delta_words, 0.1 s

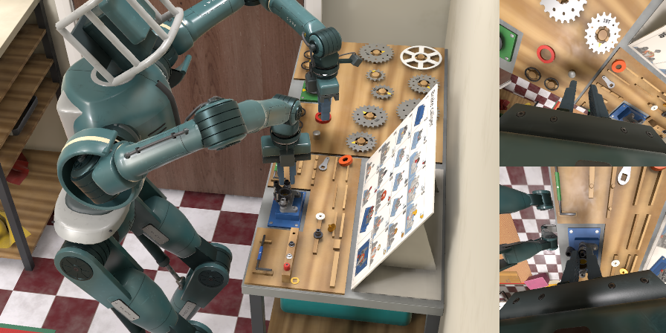R 20 1350 1451, 0 100 0, 100 0 5, 14. L 121 1316 1656, -1 100 0, 16 0 -99, 24. Base. Camera 1428, -3 67 74, 100 5 0

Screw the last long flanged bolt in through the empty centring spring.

R up 5 tipaway 0 open 10 L right 0 B500500500
